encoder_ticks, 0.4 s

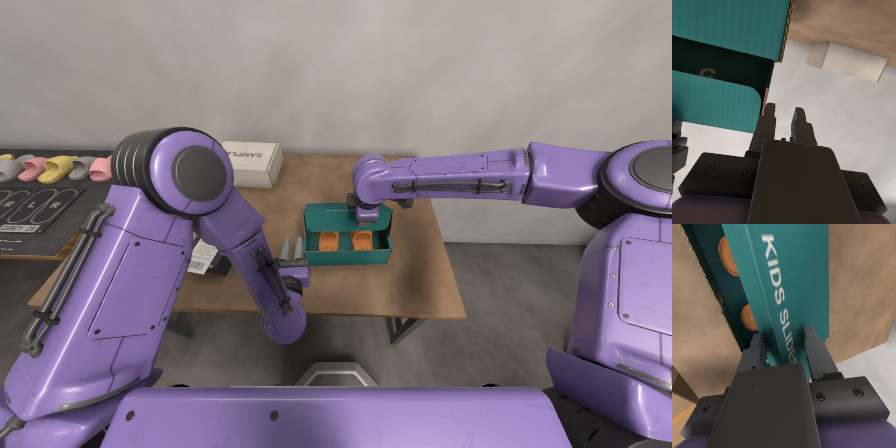R joints 116 28 62 107 -72 -76 8, 527 -72 188, 36 0 -93, 93 2 36, 48. L joints 122 -11 26 135 -16 123 130, 450 114 155, 99 3 -16, -4 100 -4, 22. Torso joints 746. Base. Head 0 53. Camera 123 0 674, 61 0 -80, 0 -100 0
3370,2371,2755,3265,1233,1185,2140,48,3435,1922,2348,3587,1870,3450,3530,22,746,0,0,2048,2047,2648

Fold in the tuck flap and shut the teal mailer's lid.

3352,2364,2656,3438,830,1212,2471,46,3445,1943,2276,3619,1815,3446,3569,22,745,0,0,2048,2047,2648
